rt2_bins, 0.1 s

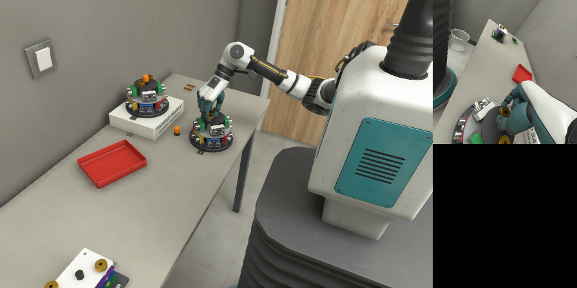R 428 -344 124, 0 0 -100, 38 93 0, 9, tips 15 29 124, 15 63 126, 6 44 74, -10 40 66, -22 39 59. Base. Camera 107 518 737, 25 -74 -63, -92 -38 7

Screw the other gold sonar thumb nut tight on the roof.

0 128 128 128 128 128 122 255 128 131 128 129 125 127 128 128 127 128 128 126 129 128 126 128 128 128
